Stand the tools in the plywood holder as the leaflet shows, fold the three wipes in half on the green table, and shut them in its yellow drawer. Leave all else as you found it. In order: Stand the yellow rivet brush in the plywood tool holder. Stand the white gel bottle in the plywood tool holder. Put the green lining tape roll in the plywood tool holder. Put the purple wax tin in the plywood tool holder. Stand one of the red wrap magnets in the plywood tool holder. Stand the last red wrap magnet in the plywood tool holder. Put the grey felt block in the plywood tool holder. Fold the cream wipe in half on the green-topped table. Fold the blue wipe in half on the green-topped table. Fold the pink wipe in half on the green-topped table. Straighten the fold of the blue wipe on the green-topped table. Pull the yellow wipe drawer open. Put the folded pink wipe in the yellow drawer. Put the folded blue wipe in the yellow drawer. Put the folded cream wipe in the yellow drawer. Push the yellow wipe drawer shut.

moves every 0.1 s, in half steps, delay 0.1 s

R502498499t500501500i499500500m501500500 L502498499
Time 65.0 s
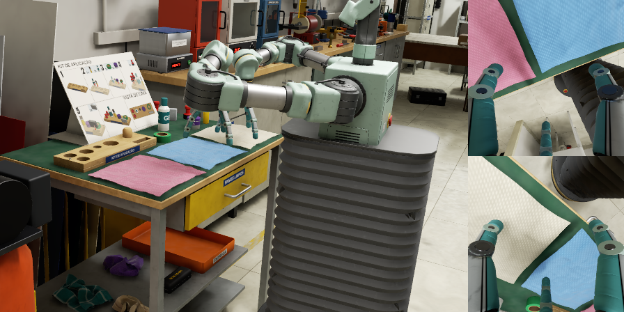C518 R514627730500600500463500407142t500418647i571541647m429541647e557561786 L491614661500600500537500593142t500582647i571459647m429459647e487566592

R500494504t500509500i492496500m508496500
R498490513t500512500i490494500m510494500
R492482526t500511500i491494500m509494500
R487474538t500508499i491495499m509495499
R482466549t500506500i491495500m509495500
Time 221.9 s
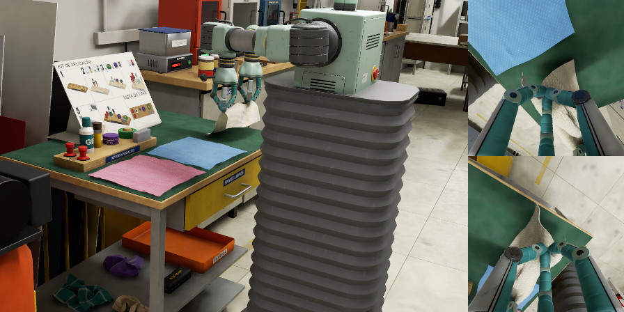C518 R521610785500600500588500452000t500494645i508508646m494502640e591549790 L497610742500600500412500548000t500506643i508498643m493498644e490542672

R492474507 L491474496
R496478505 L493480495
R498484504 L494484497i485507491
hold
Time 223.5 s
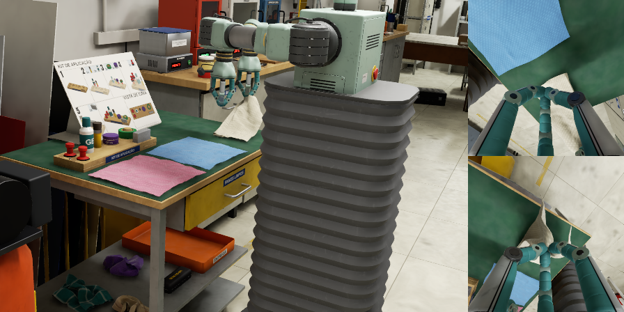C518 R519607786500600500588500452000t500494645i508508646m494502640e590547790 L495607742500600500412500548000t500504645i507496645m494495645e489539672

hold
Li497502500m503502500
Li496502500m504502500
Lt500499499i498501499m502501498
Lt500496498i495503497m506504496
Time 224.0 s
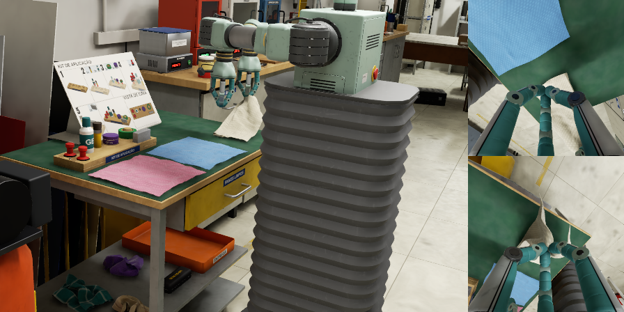C518 R519607786500600500588500452000t500494645i508508646m494502640e590547790 L495607742500600500412500548000t500506647i507496647m493496647e489539672

Lt500495498
Lt500494498i495503497m506504497
Lt500495498
L500496496m505503497
R499498494 L499496491 B500498500
R496498489 L497496488 B500496500
R494498485 L495498484i495502497 B500494499
R493496483 L493498483t500496497 B500493499
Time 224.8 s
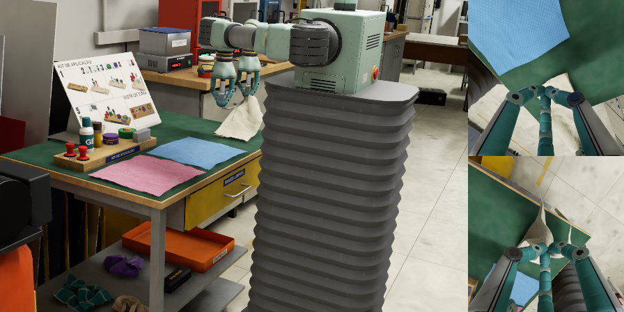C518 R519607786500600500588500452000t500494645i508508646m494502640e590547791 L495607742500600500412500548000t500506647i507496647m493495647e489539672

R492496479 L490498478 B500492499
R488496475 L489496474t500497498i496503498 B500490499
R485496470 L486496469 B500489499
R484496468500498500500 L485496467500498500500i496502498 B500488499
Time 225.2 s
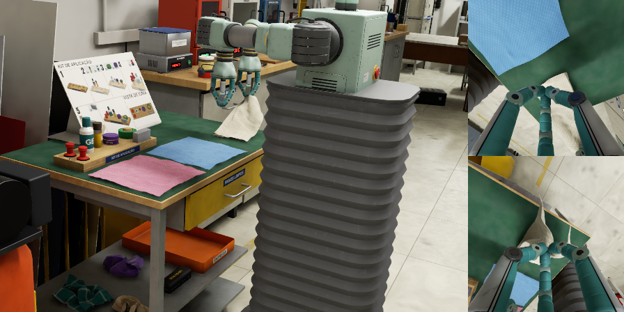C518 R520607787500600500588500452000t500494645i508508646m494502640e590547793 L496607742500600500412500548000t500506647i507496647m493495647e488539672

R483496466 L484498465 B500487498
R483496463 L482498462 B500485498
R480498461 L481498460m505502498 B501484498
R480498461 L480498458 B501484498
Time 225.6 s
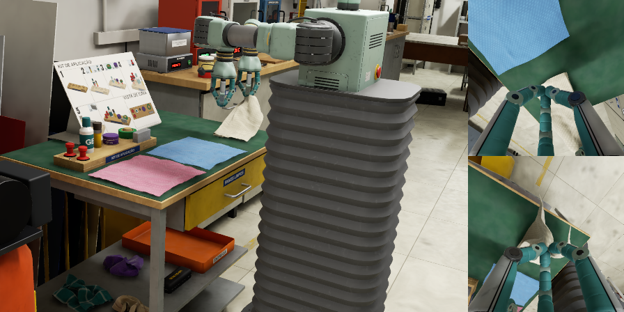C518 R520606787500600500588500452000t500494645i508508646m494502640e590548798 L496607742500600500412500548000t500506647i507496647m493495647e485539673

R478498457 L479498456 B500484498
R477496456500498500500 L478498455500498500500 B500483498
R478496455 L480496454 B500483498
R479496456 L481496455 B500483498
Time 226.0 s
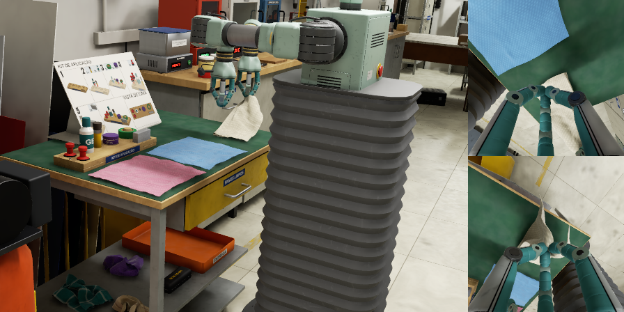C518 R520606787500600500588500452000t500494645i508508646m494502640e589549803 L495607742499600500412499548000t500506647i507496647m494495647e483538673

R478498457 L479498456 B500483498
R477496456 L478496455 B500483498
R478498457500498500500 L479498456 B500483498
R479498459 L479496456500498500500 B500484498
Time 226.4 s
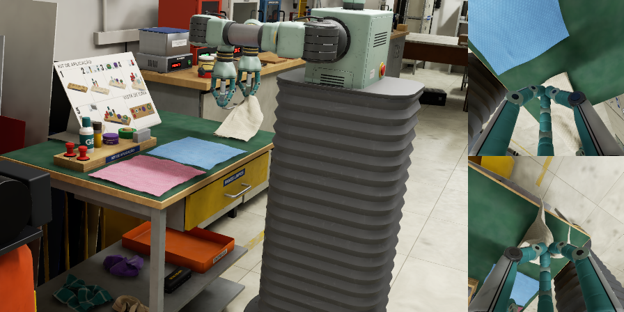C518 R520607787500600500588500452000t500494645i508508646m494502640e587550808 L496607743499600500412499548000t500506647i507496647m494495647e482538674

R480496461 L483498459 B501485498
R481496463 L482496462 B501486498
R482496464 L483498463t500497498m504502497 B500487499
R483498466 L484498468 B500488499
